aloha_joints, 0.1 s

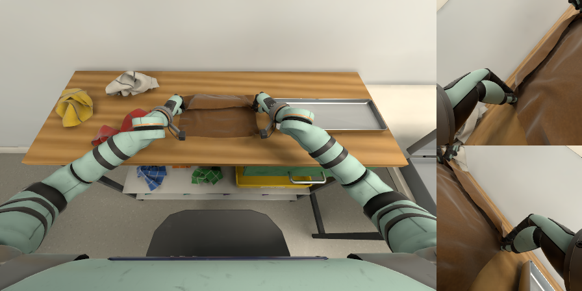R joints 26 37 -31 110 26 -51 46, 543 -135 868, 43 18 -88, 82 34 47, 0, tips 10 31 106, 15 41 105, 3 39 106. L joints 30 40 -40 113 14 -61 70, 536 128 867, 45 -12 -88, -85 22 -47, 0, tips 13 -35 105, 14 -43 106, 4 -35 103. Torso joints 248. Base. Head 0 55. Camera 124 0 1355, 47 0 -88, 0 -100 0
[0.525, 0.698, -0.706, 1.967, 0.250, -1.059, 1.223, 0.00, 0.013, -0.035, 0.105, 0.014, -0.043, 0.106, 0.004, -0.035, 0.103, 0.451, 0.645, -0.534, 1.917, 0.454, -0.888, 0.796, 0.00, 0.010, 0.031, 0.106, 0.015, 0.041, 0.105, 0.003, 0.039, 0.106, 0.248, 0.000, 0.000, 0.000, -0.002, 0.960]

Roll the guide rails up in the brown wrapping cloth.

[0.517, 0.707, -0.700, 1.986, 0.257, -1.069, 1.224, 0.00, 0.013, -0.032, 0.104, 0.016, -0.044, 0.106, 0.004, -0.046, 0.105, 0.441, 0.659, -0.529, 1.934, 0.463, -0.892, 0.798, 0.01, 0.012, 0.033, 0.104, 0.017, 0.045, 0.105, 0.004, 0.048, 0.106, 0.248, 0.000, 0.000, 0.000, -0.004, 0.960]
